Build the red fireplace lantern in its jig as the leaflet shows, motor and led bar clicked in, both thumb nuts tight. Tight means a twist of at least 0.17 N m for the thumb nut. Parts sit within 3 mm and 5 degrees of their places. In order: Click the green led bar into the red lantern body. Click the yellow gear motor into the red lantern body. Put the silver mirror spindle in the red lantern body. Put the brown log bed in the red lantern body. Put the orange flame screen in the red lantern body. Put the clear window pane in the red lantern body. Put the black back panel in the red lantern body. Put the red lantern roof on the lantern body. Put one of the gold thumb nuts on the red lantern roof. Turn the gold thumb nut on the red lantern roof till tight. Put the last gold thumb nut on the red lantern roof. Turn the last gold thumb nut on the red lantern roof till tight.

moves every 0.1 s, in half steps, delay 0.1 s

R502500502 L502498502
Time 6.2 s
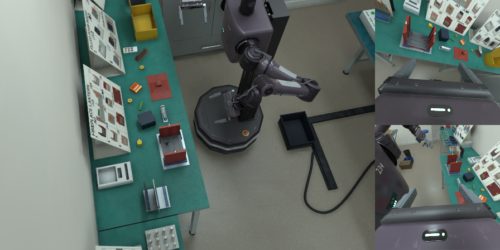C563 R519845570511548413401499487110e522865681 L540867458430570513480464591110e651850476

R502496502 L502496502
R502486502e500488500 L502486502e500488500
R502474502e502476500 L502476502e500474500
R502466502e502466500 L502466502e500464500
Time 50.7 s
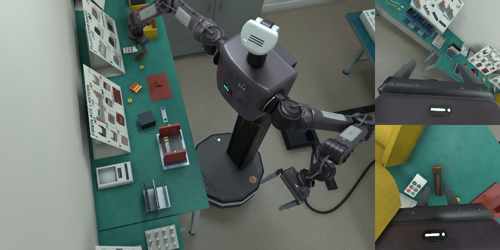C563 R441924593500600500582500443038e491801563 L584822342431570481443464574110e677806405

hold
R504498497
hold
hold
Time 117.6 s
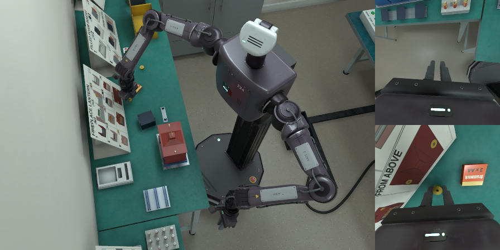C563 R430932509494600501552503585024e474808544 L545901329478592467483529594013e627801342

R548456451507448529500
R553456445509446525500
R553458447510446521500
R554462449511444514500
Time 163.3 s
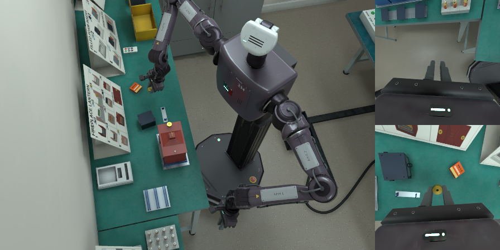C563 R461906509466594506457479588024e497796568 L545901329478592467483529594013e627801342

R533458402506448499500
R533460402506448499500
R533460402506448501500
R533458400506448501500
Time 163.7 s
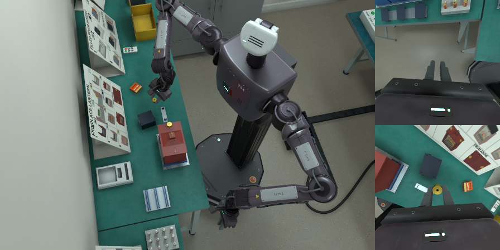C563 R468897487466594496426476562024e487801560 L545901329478592467483529594013e627801342

R534458400506448501500
R535460402506448501500e434512406
R535460404504448501500e443496401
R535458404506448499500e448474394
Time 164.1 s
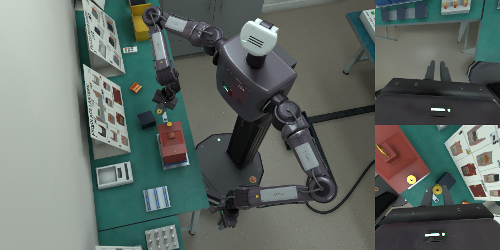C563 R475888464468594487407473526024e473806543 L545901329478592467483529594013e627801342

R537458404508448499500e456452382
R537458404508448499500e466436384
R538460406509448496500e482426391
R538464408513446492500e498418391
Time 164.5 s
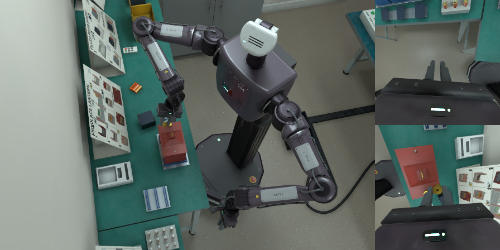C563 R483879442476595482405473486024e462796518 L545901329478592467483529594013e627801342

R537474412517444491500e506434399
R531498427519442490500e508472413
R526524444518442489500e510502423
R517552468518444489500
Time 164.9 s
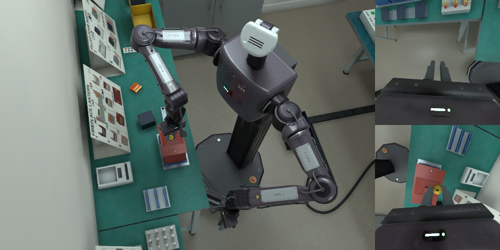C563 R490876424490599488419485443024e463783495 L545901328478592468483529594013e627802342

R510570488519450490500
R506564499515462493500
R505546503509474494500
R503524506504486497500
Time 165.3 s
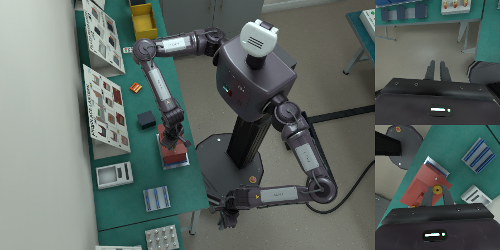C563 R492890420499600499443499418024e465788482 L545901329478592467483529594013e627802342

hold
hold
hold
hold
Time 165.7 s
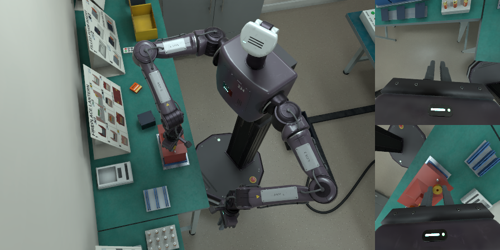C563 R492892420500600500446500416024e465790481 L545901329478592467483529594013e627802342

hold
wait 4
R499498506
hold
hold
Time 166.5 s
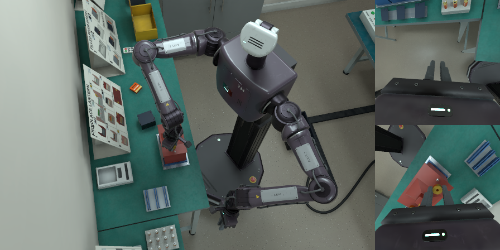C563 R492892421500600500446500416024e465790481 L545901329478592467483529594013e627802342

hold
R504508501
R510518498
R512518498
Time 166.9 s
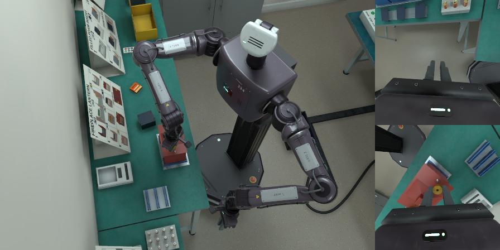C563 R493893420500600500446500416024e465790481 L545901329478592467483529594013e627802342

R508516499
R502514502
R501510504
R503506504
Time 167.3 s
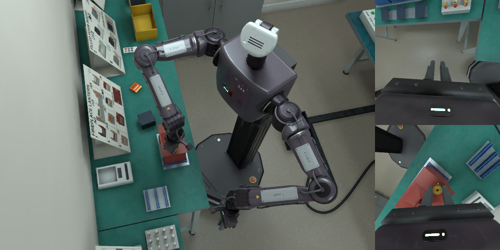C563 R494897420500600500446500416024e466793479 L545901329478592467483529594013e627802342

hold
R500498502
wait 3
R501500504
R501502504
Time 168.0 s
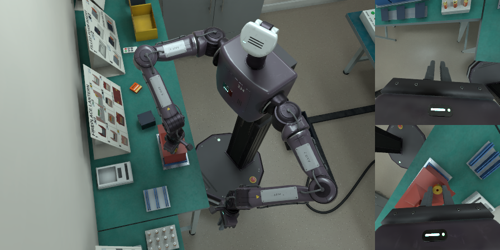C563 R494898420500600500446500416024e466793478 L545901329478592467483529594013e627802342

R501504504
R498502502
R500500500
R502500500
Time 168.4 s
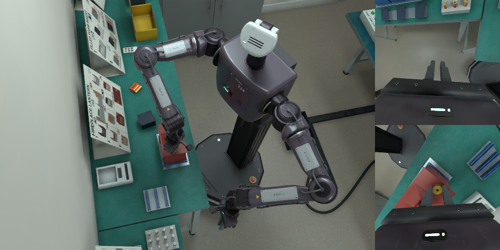C563 R494898420500600500446500416024e466794478 L545901329478592467483529594013e627802342

R505502503
hold
R503502506
R499502508
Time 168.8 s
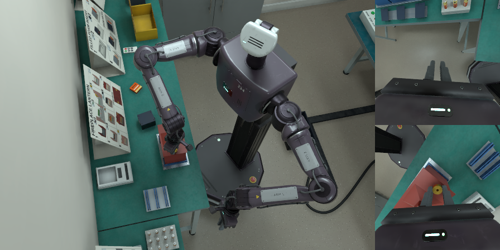C563 R494898419500600500446500416024e466794478 L545901329478592467483529594013e627802342

hold
R499504506
R499506506
R499508506
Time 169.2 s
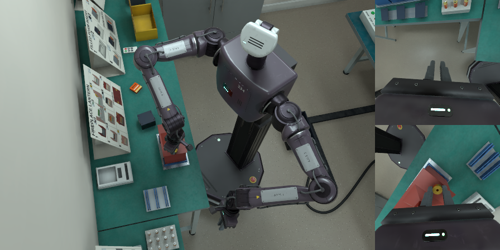C563 R494899419500600499446499416024e466794478 L545901329478592467483529594013e627802342

R499506506
R499504506
hold
hold
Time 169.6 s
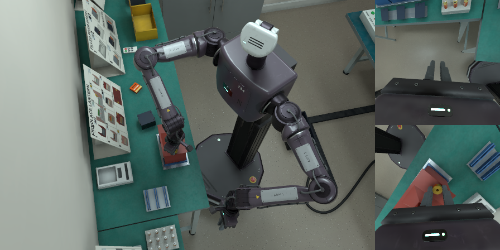C563 R494900419500600499446500416024e466795478 L545901329478592467483529594013e627802342

R499504508502530500500
R499504508502562500500
R501504508500586500500
R501504508500604500500
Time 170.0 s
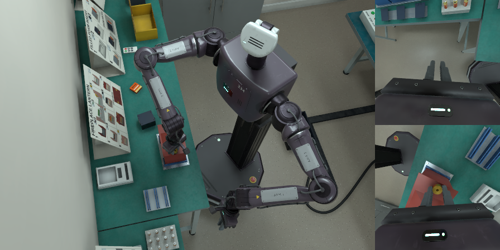C563 R494900419500600500423500437024e465796479 L545901329478592467483529594013e627802342

R503502508502614500500e500528502
R503502508502614500500e500522502
R503502506502614500500
R503502506502616500500e500516502
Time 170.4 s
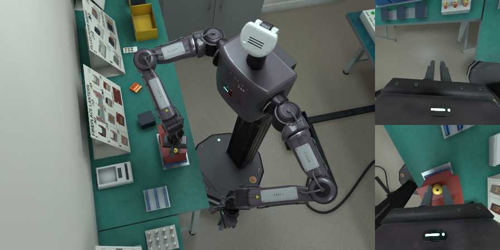C563 R495900419500600500401500517024e465802481 L545902329478592468483529594013e627802342

R503502504500616500500e502508498
R503502504500614500500e502508498
R503502504500614500500e501502496
R500502502500614500500e501500496
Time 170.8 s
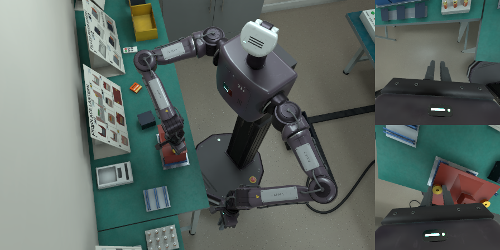C563 R495900419500600500450500586024e465804481 L545901329478592467483529594013e627801342

R500502502500614500500e502496491
R500502502500614500500
R498502502500616500500e501500496
R498500502500616500500
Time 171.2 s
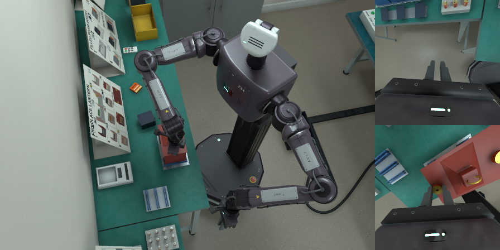C563 R495900419500600500534500594024e465804480 L545901329478592467483529594013e627802342

R498500502500614500500e501498496
R496500503500614500500e501496496
R496500503500614500500e502504498
R496500503500614500500e500502500
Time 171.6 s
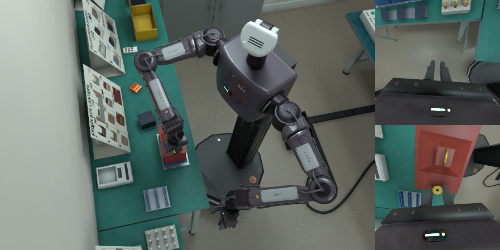C563 R495900418500600500594500534024e465804480 L545901329478592467483529594013e627801342

R497500505500612500500e501498496
R497500505500608500515e501496496
R497500505500594500510
R497500507500572500500
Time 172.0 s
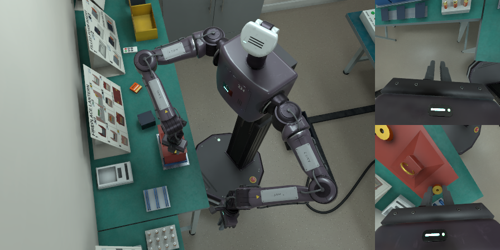C563 R494900418500600500588500453024e465803480 L545901329478592467483529594013e627801342

R497500507500540500500
hold
R502498502500502500500
hold
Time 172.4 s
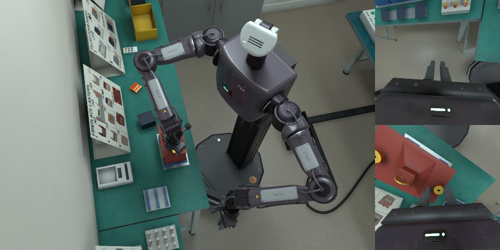C563 R494900419500600500573500432034e465806482 L545901329478592467483529594013e627801342

hold
hold
hold
R500498502498472500500
R500498502498440500500e502484489
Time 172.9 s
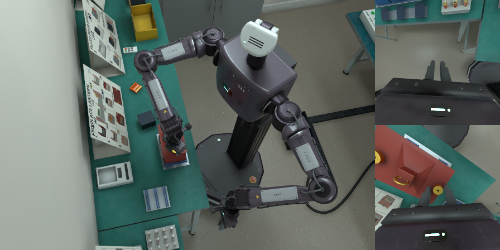C563 R494900419500600500573500432034e465806481 L545901329478592467483529594013e627801342

R502498502500416500500
R502500502500402500500e503474485
R503500504500394500500
R503498504500392500500
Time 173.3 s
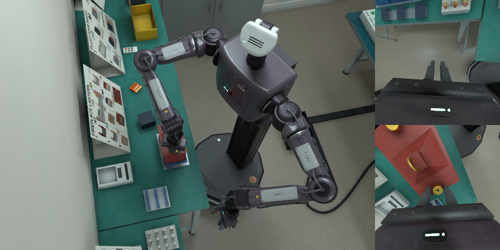C563 R494900418500600500599500485034e465801479 L545901329478592467483529594013e627801342

R503498504500392500500e505474485
R503498504498392500500
R503498506500392500500
R501498504500392500500e509468482
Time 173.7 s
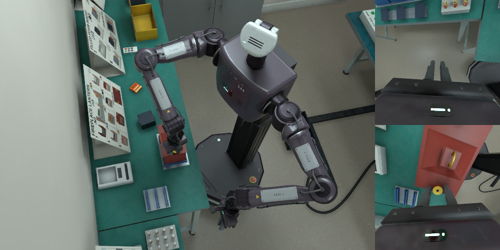C563 R495900419500600500577500563034e466795477 L545902329478592468483529594013e627802342

R501498504500392500500
R501498504498392500500
R501500506500392500500e510470486
R501498506500392500500
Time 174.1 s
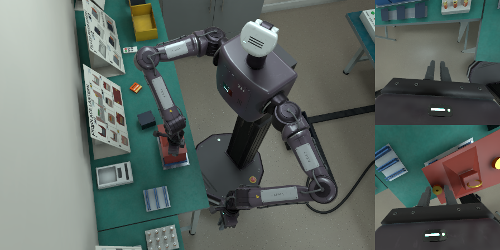C563 R495900419500600500505500600034e468789474 L545901329478592467483529594013e627801342

R501498504500392500500
R499498504500392500500e515468483
R499498504500392500500e508482490
R498498502500392500500e503496495
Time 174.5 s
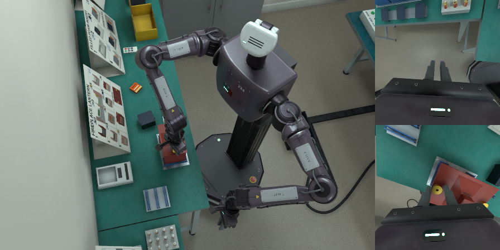C563 R495900419500600500429500570034e471782471 L545901329478592467483529594013e627802342

R498500502500394498500e500498500
R501500504500392498500e498506500
R500498502498392500500e502500498
R500498502498392500500e502502498
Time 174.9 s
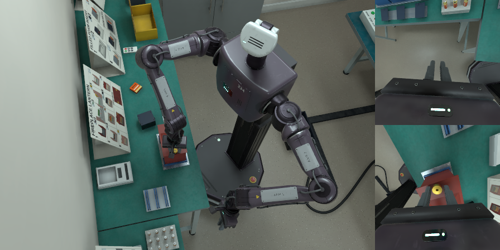C563 R495900419500600501400500495034e471781470 L545901329478592467483529594013e627801342

R500498502500392500500e502498498
R500498502500392500500e501502496
R500498502500392500500e500504498
R501500504500392500500e503498495
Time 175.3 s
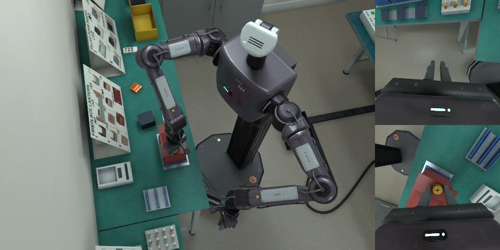C563 R495900419500600500437500422034e471781470 L545901329478592467483529594013e627801342

R501498504500392500500
R501498504500394500466
R502498502500410500500
R500498502500432500500
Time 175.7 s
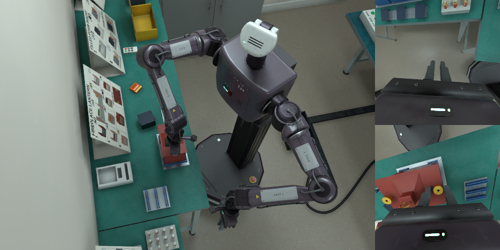C563 R494900419500600500515500401034e473777468 L545901329478592467483529594013e627802342

R499500504500462500500
hold
R499500506
hold
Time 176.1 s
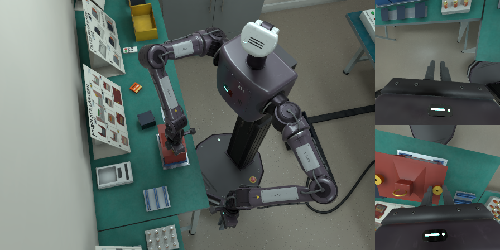C563 R495900419500600500546500411024e475775466 L545901328478592468483529594013e627802342

hold
hold
R499500506500528500500
R499500506500560500500
R499500506500584500500
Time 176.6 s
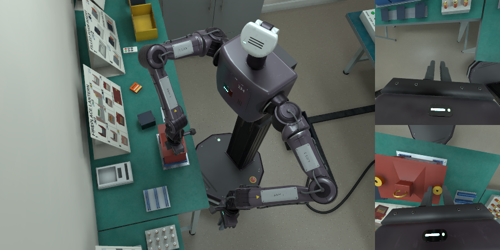C563 R495900419500600500538500408024e475775467 L545901329478592468483529594013e627802342

R499500506500602500500
R499500506500610500500
R499500506500610500500
R499500506500610500500
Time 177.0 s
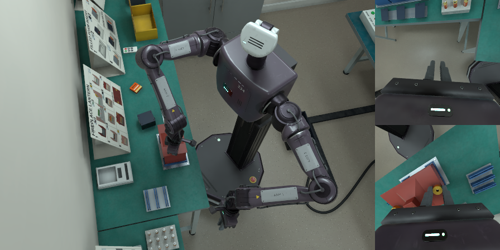C563 R495900419500600500468500405024e471782471 L545901329478592468483529594013e627802342

R499500506500612500500
R499500506500612500500
R499500506500610500500e492528512
R499500506500610500500
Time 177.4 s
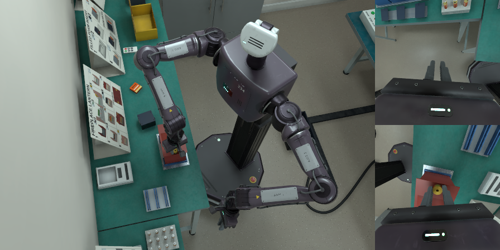C563 R495900419500600500408500461024e467789475 L545901329478592468483529594013e627802342

R499500506502610500500
R499500506502610500500
R499500506500610500500
R499500504500610500500e497526507
